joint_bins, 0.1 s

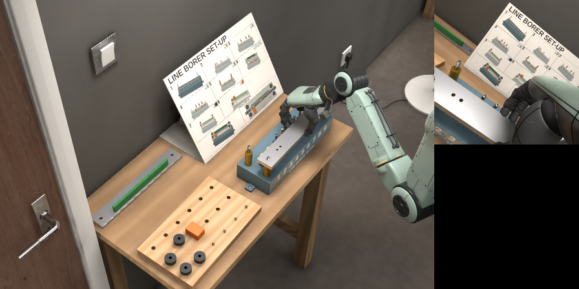R joints 34 -3 123 15 -86 -21, 483 -186 136, 1 1 -100, 99 -17 1, 44, tips 19 24 149, 30 87 150, 8 87 150, -13 52 67. Torso joints 721. Base. Camera 71 1035 1426, 33 -59 -73, -87 -49 0

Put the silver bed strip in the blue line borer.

129 128 128 129 128 127 65 128 128 128 128 128 128 128 128 128 128 128 128 128 128 128 128
